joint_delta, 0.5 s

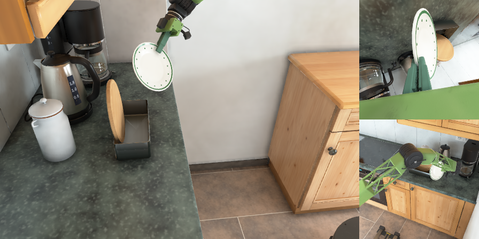R joints 4 59 68 55 62 90, 1096 104 195, 12 72 -69, -84 44 32, 3. Torso joints 766. Base. Camera 537 988 626, 37 -72 -58, -89 -46 0

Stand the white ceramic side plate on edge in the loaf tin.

R443480506473497352497 B500500500
